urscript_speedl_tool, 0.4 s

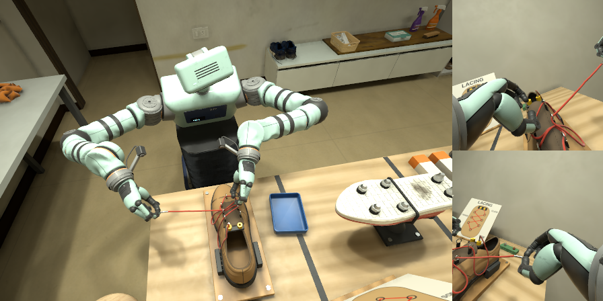R -193 526 274, 66 72 -20, 18 -42 -89, 0, tips 15 32 90, 16 44 92, 6 37 57. L -9 555 319, -39 73 -56, -26 49 83, 11, tips 14 -23 91, 15 -56 92, 5 -36 62. Base. Camera 705, -4 74 67, 100 6 0

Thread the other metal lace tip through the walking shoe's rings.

speedl(in_tool([-0.121, 0.031, -0.179, 0.00, -0.50, -0.03]), a=5) # right
rq_move(253) # right
set_thumb([0.000, 0.000, 0.000]) # right
set_index([0.000, 0.000, 0.000]) # right
set_middle([0.000, 0.000, 0.000]) # right
speedl(in_tool([-0.033, -0.023, -0.023, -0.07, 0.21, 0.05]), a=5) # left
rq_move(220) # left
set_thumb([0.000, 0.000, 0.000]) # left
set_index([0.000, 0.000, 0.000]) # left
set_middle([0.000, 0.000, 0.000]) # left
set_base([0.000, 0.000, 0.000])
